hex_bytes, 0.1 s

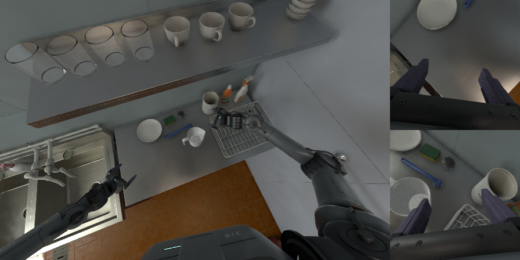R 103 733 370, -50 72 47, 39 -30 87, 94. L -389 776 45, 10 82 56, 77 29 -56, 94. Base. Head -10 69. Camera 1849, 0 93 36, 100 0 0

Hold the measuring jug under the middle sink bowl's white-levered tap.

80080080080080080000080080080080080080000087792676E800800
